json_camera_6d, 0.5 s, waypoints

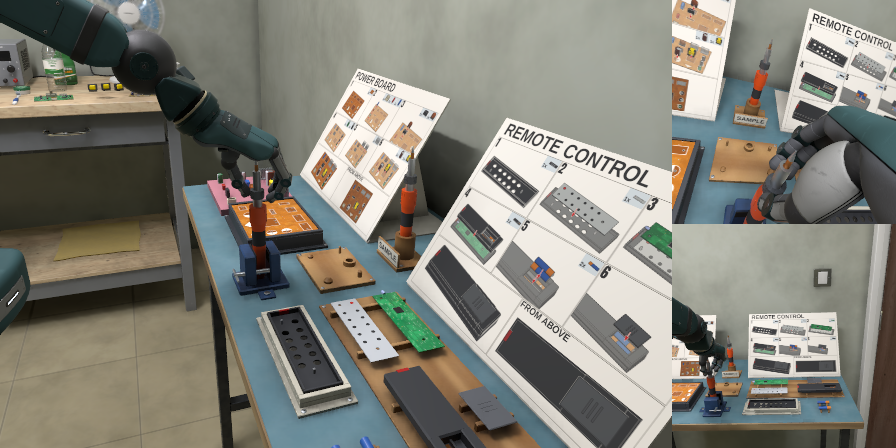R -117 -51 789, 2 72 69, 99 6 -9, 24, tips 15 28 124, 24 67 125, 6 68 125. Base. Camera 431, 2 -92 -40
{"arm": {"position": [-0.117, -0.051, 0.789], "rotation": [0.111, -0.687, 0.718, 0.994, 0.064, -0.092], "gripper": 0.024, "thumb": [0.015, 0.028, 0.124], "index": [0.024, 0.067, 0.125], "middle": [0.006, 0.068, 0.125]}, "base": [0.000, 0.000, 0.000]}

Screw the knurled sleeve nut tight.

{"arm": {"position": [-0.117, -0.052, 0.790], "rotation": [-0.156, -0.521, 0.839, 0.987, -0.044, 0.157], "gripper": 0.025, "thumb": [0.015, 0.025, 0.125], "index": [0.023, 0.066, 0.125], "middle": [0.006, 0.067, 0.125]}, "base": [0.000, 0.000, 0.000]}
